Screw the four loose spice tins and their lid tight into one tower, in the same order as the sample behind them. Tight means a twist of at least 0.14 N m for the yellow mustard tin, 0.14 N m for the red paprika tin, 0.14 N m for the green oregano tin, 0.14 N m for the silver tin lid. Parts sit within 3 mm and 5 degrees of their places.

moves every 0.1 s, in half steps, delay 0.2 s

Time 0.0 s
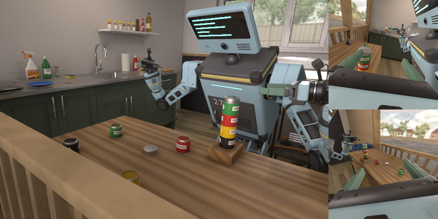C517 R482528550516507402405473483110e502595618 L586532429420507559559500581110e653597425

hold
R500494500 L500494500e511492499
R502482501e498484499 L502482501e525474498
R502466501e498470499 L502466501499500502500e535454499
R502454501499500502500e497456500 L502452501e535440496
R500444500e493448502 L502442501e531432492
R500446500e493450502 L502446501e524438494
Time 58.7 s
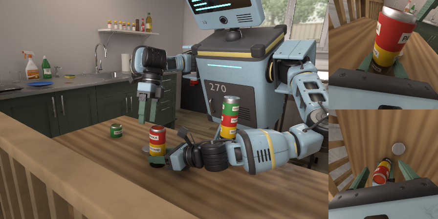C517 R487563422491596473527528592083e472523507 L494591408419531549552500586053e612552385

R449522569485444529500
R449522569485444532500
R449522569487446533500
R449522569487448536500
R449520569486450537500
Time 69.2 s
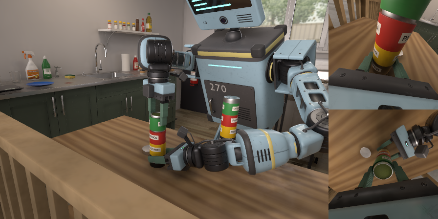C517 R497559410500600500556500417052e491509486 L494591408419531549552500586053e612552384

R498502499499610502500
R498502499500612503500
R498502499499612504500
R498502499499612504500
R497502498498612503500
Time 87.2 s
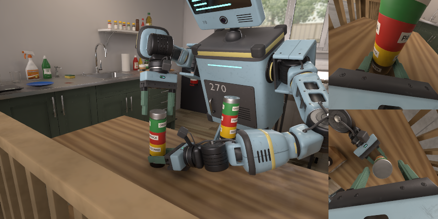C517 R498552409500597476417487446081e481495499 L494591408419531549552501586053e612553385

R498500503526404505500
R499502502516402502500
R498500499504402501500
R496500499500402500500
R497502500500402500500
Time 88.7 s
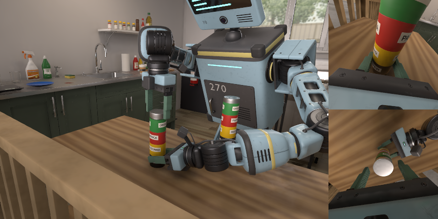C517 R497553410500600500564500423079e492502487 L494591408419531549552501586053e612553385

hold
R498500499
R498500499500502500500
R498500499500522500500
R498500499500548500500
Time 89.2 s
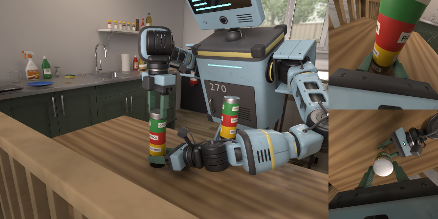C517 R497553410500600500563500422053e492502487 L494591408419531549552501586053e612553385

R498500499499578502500e503486500
R498500499499600502500
R500500497499610502500
R500500497499612502500
R500500497499612502500
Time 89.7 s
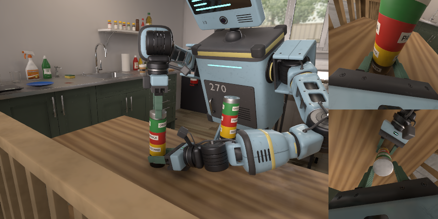C517 R497553410501600500504500400053e493500487 L494591408419531549552501586053e612553385

R498500496498612503500
R498500496498612503500
R498500496498612503500
R498500496498612503500
R496500495498612503500
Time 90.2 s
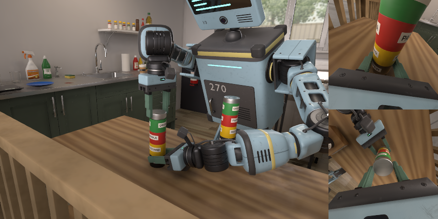C517 R497553410501600501416502446053e494499487 L494591408419531549552500586053e612553385

R496500495498612506500e506484499
R496500495498612506500
R495500496498612506500
R494500498499612504500
R494500498499614504500
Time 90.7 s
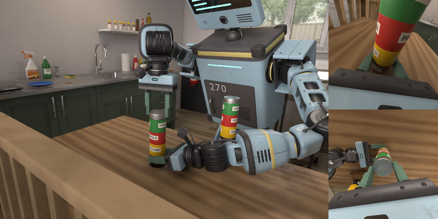C517 R497553410502600500411502545053e494496487 L494591408419531549552499586053e612553385

R495500496501614506500
R495498496502612504500e515486497
R494498498500612503500
R496498499500612503500
R496498499500612503500
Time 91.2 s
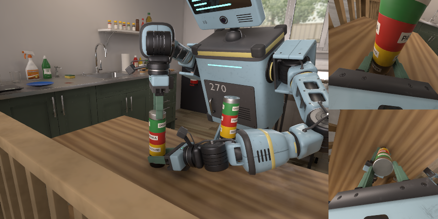C517 R497553410501600500495500600053e496494487 L494591408419532549552499586053e611552385

R496498499500612503500
R496498499499608502500
R497498498499590502500e514484495
R497496498500566500500
R497496498500534500500
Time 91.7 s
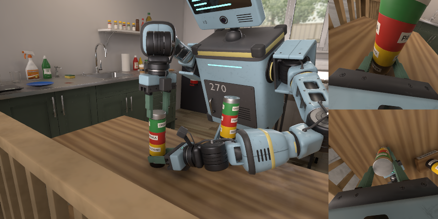C517 R497554410501600500582500558053e498491487 L494591408419532549552500586053e611552384

R498496499499512502500
hold
hold
R497496498500498500510
hold
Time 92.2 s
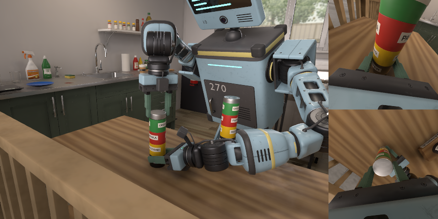C517 R497554410500600500593500538053e499489486 L494591408419532549552500586053e612552385

hold
R500502500500500500500
R500502500500496500500
R500502500500478500500
R500502500500452500500
